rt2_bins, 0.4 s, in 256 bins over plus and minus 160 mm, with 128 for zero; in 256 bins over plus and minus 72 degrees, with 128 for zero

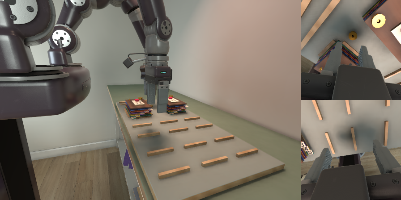R 354 -106 128, 1 0 -100, 0 -100 0, 86. L 437 183 99, -1 0 -100, 57 -82 -1, 36. Base. Camera 185 -514 261, 33 91 -26, 94 -34 3

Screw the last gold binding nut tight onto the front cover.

0 128 128 128 128 128 128 23 132 127 104 128 128 131 158 128 128 128
